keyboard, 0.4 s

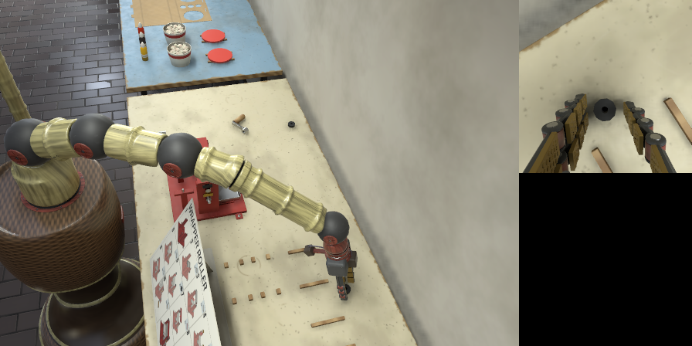R 297 1148 599, 28 96 -7, -26 0 -97, 47. Base. Camera 1176, 3 74 67, 100 -4 0

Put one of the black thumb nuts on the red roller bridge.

> x30
